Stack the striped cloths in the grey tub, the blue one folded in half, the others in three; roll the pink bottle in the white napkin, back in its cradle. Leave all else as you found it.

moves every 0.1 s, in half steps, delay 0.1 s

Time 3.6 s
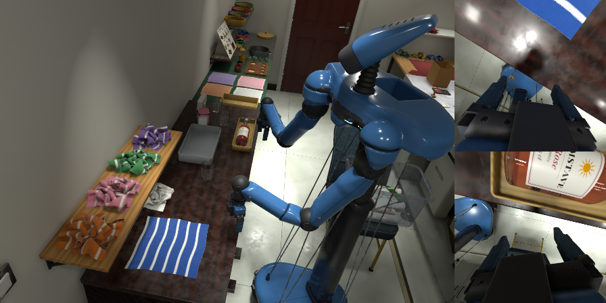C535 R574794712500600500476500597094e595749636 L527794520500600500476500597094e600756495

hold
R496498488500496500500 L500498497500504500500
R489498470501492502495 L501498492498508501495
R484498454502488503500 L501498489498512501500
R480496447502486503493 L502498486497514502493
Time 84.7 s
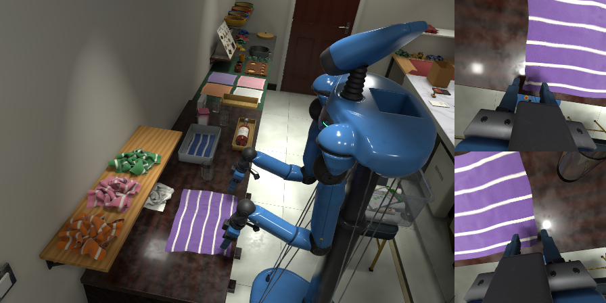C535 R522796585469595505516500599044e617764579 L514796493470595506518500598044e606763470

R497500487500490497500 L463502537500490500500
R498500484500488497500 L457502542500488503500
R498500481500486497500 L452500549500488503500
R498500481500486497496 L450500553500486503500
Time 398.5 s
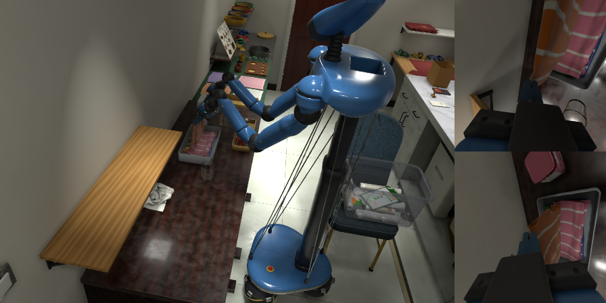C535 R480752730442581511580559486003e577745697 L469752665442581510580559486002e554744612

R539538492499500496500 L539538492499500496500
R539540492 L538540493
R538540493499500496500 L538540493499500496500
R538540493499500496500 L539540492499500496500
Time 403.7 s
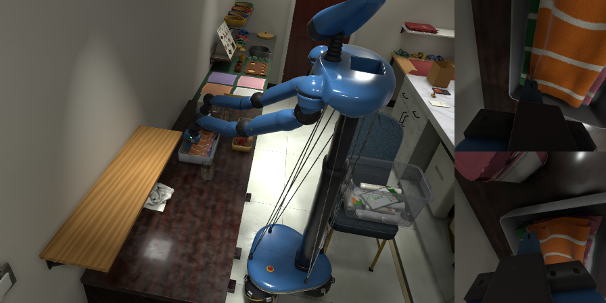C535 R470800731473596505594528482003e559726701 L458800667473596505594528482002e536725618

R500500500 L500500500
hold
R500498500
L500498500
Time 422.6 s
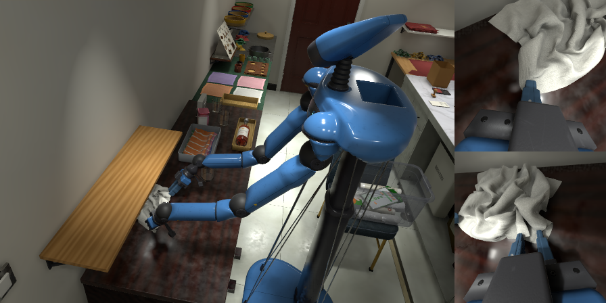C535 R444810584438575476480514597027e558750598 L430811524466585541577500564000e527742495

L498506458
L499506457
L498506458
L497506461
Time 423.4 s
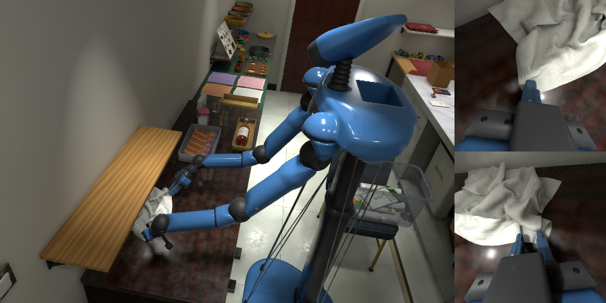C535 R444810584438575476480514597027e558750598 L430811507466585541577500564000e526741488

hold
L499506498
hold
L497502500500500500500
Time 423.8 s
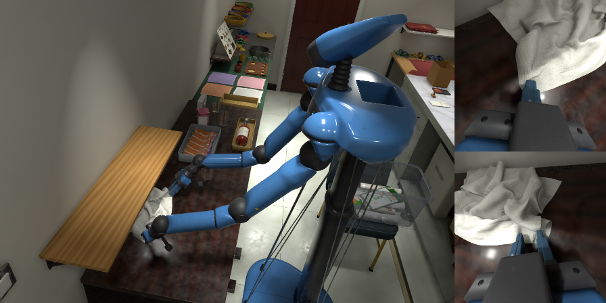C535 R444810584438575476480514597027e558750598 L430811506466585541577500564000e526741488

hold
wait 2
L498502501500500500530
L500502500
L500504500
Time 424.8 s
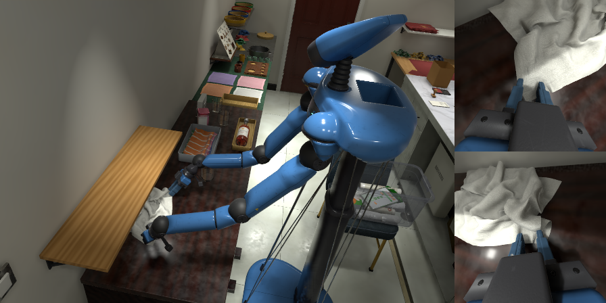C535 R444810584438575476480514597027e558750598 L430811506466584541577500564030e527741488

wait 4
L498498501499496498500
L498492501499488498500
L498490501500480500500
L498496501500476500500
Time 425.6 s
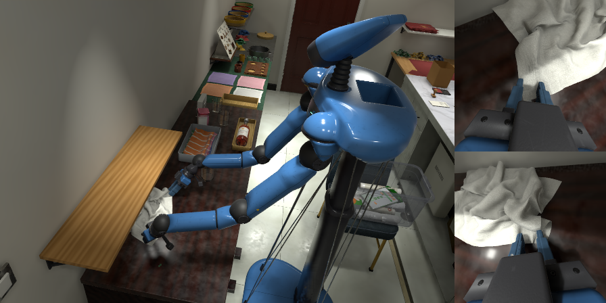C535 R444810584438575476480514597027e558750598 L430810506464585538573500568030e528743488

L496500501500474500500
L497502502500472500500
L495502504500470500500
L495502504500472500500
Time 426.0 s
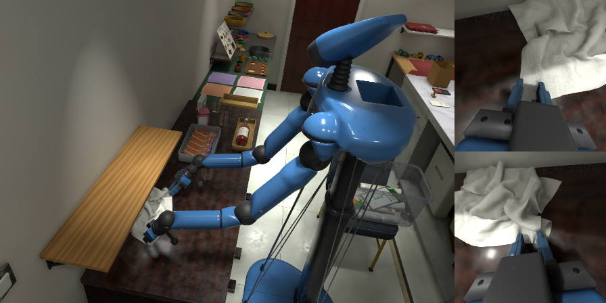C535 R444810584438575476480514597027e558750598 L429810506457585530557500582030e533747490

L497502502500476500500
L498504501500480500500
L498502501500488500500
hold
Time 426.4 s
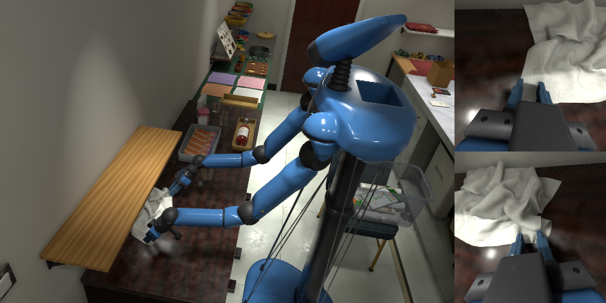C535 R444810584438575476480514597027e558750598 L429810507452585522542500591030e536749492

hold
L497502500
hold
L500502500500500500503
L504504502500498500500
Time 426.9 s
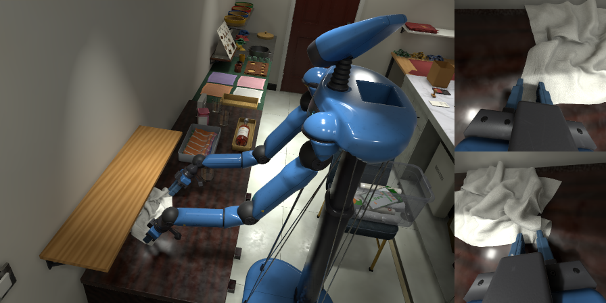C535 R444810584438575476480514597027e558750598 L429810507452585522542500591030e536749493

L510508503500496500506
R500508500 L510510503500494500500
R500508500500502497500 L508506501
R500508500505506496500 L504506502
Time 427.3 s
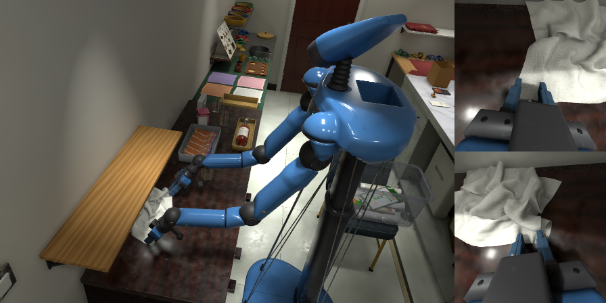C535 R444810584438575476480514597028e558750598 L431811507451585521539500592036e538750493

R500510500509510495500 L501508502
R500510500513516494500 L501510502
R500510500515520496500
R500510500512516496500
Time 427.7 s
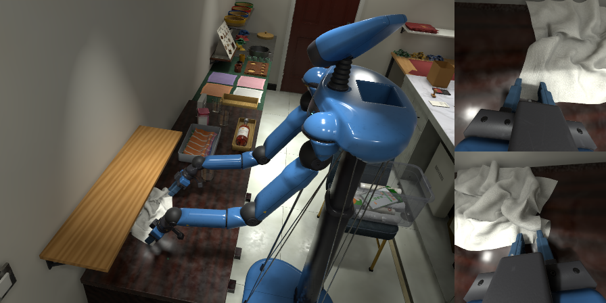C535 R444811584438577486488508599028e558750596 L431811507450584521539500592036e539751493

R500508500509512495500
R503508500
R504508499
R507510499
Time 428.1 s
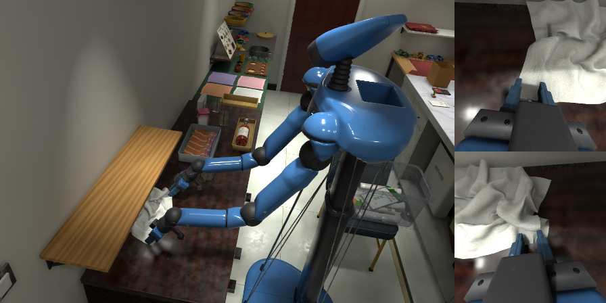C535 R444811583438579497497501600028e558750593 L431811507450584521539500592036e539751493

R510510500
R510510500 L501508502
R506510498500500497495 L501508502500500497492
hold
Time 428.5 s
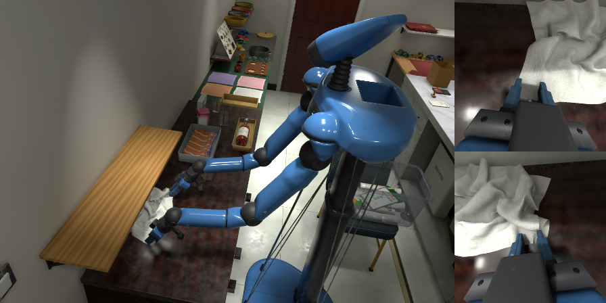C535 R445811583438579497497501600028e559751593 L431811507450584521539500592036e539751493

R504512499 L501510502
hold
hold
R502510499 L500508500499500498503
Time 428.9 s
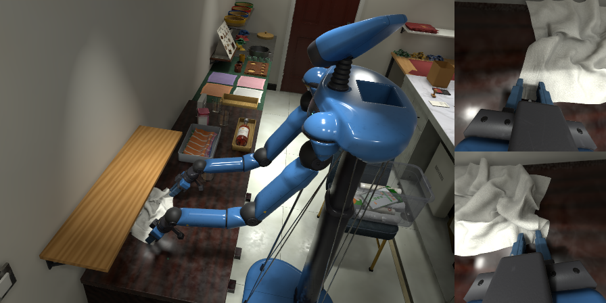C535 R445811583438579497497501600023e559751593 L431811507451585521539500592028e539751493

R502510499500500497497 L500510500499500498496
hold
R503510498 L501510502
L501508502
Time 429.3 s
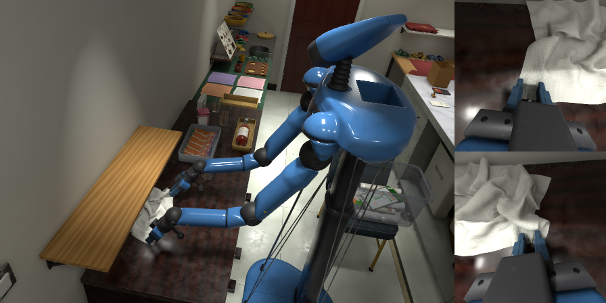C535 R445811583438579498497501600020e559751593 L431811507451585520538500592031e539751493

hold
hold
R502512499499500498496 L501508502502500499494
hold
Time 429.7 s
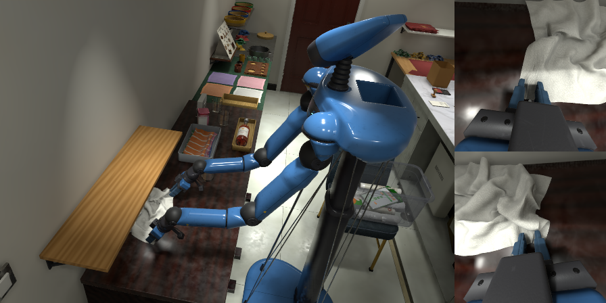C535 R445811583438579498497500600020e559751593 L431811507451585520538500592019e539751493

R502510499499500498490 L501510502499500498496
R502510499499500496490
R502512499 L502508503500500497495
R500512497
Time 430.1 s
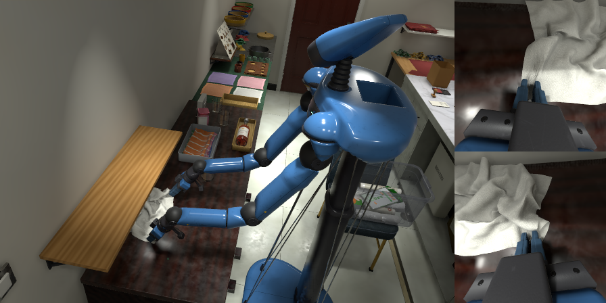C535 R445811582439579497497501600010e559751593 L432811508451585520538500592009e539751493

R502510496499500498495 L500508503500500500495
R502510496499500498495 L500510503500500500495
R500510497499500498495 L502510503
L502508503
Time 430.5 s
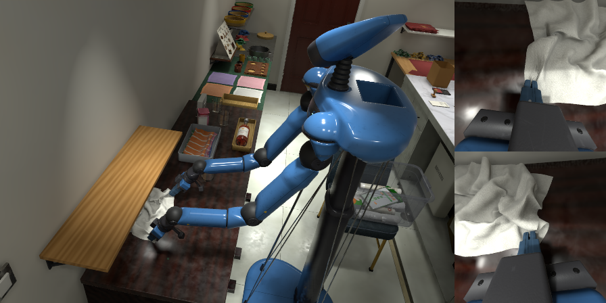C535 R445811582439579497497501600002e559751592 L432811508450584520538500592002e540751493

R502510499
L500508503
R500510497
L501508502
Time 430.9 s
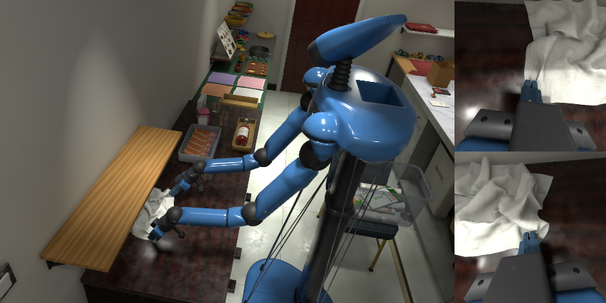C535 R445811582439579497497501600002e559751592 L432811508450584520538500592002e540751494

hold
hold
R507502499500508497500 L504500499502494499500
R513494500501516494500 L510492497500484500500
R516482500502522493500 L513480494500480503500
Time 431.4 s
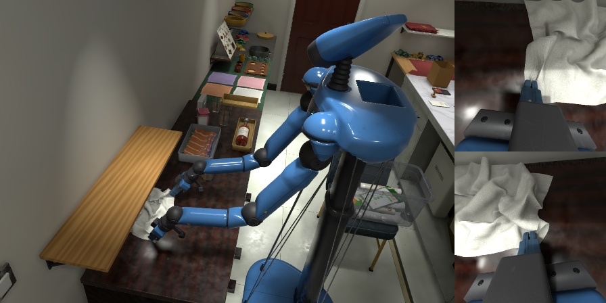C535 R446811581440580500501501600002e560751592 L433811508450584519535500594002e542753494

R518472503501524494500 L516472495501478504500
R522468503501520494500 L519468495504482505500
R523466500500514497500 L521464494502486503500
R521460501 L521460494500492503500
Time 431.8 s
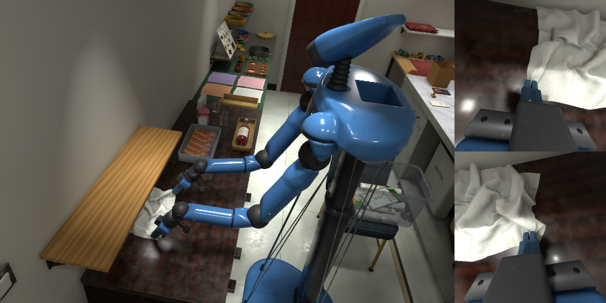C535 R450805582444582509517500599002e563752590 L436805507445583512521499598002e549756494

R524454501 L520454497
R526446500 L523446497
R527440499 L526436497
R527432499 L530432496501500502500
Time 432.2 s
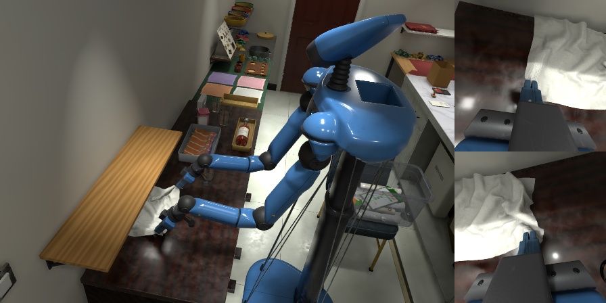C535 R455796582444582510518500598002e567754591 L441795506444582511518500598002e553757494

R527428499501500502500 L527428496
R526428500 L526428497
R523428500 L523428500
R520428502501500502500 L518430501500500503500
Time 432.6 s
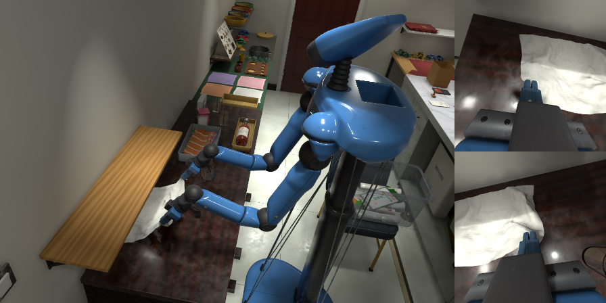C535 R461780582443581510518500598002e570756591 L447780506443582511518499598002e555758494

R518426503501500504500 L517428502501500504500
R520424502502500506500 L518424501502500506500
R518422501502502506500 L518422501501500507500
R517424502501502507500 L518424501501500507500
